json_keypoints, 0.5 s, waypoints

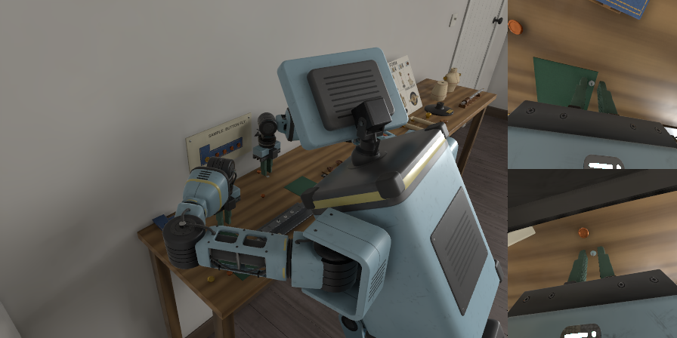R 615 -210 825, 0 0 -100, -9 -100 0, 20. L 528 130 828, 0 1 -100, -10 -100 -1, 20. Base. Camera -144 779 1623, 54 -65 -53, -77 -64 -1
{"right": {"points": [614.9, -209.9, 945.4, 617.2, -189.8, 825.4, 613.4, -229.9, 825.4]}, "left": {"points": [528.2, 129.3, 947.5, 525.6, 110.0, 827.4, 529.6, 150.2, 827.7]}, "base": [0.0, 0.0, 0.000]}

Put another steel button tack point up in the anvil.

{"right": {"points": [615.1, -210.1, 933.7, 616.7, -196.0, 813.7, 614.1, -224.1, 813.7]}, "left": {"points": [530.0, 129.0, 936.8, 528.1, 115.8, 816.7, 531.0, 144.1, 816.9]}}
